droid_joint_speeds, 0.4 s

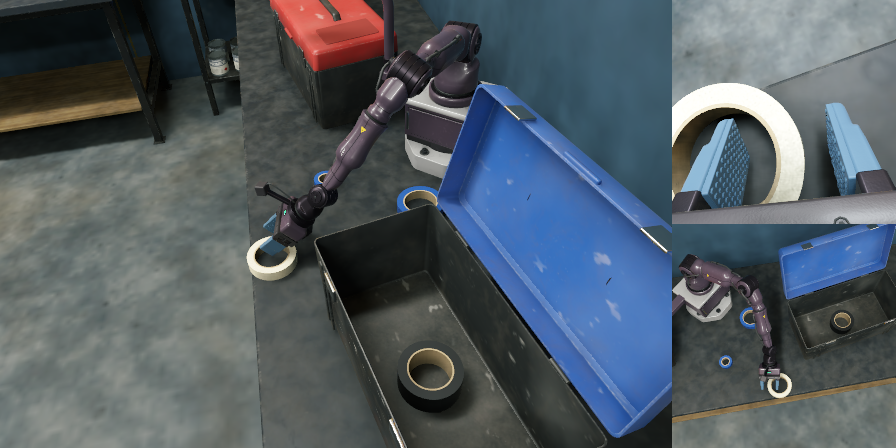R joints -9 72 -27 82 -78 15 -44, 530 -185 32, 40 -61 -68, -83 -56 1, 56. Camera 1076 476 889, -54 -46 -70, -58 81 -8

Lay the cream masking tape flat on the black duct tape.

[-0.01, 0.06, -0.05, -0.03, -0.04, -0.05, 0.08, 1.00]
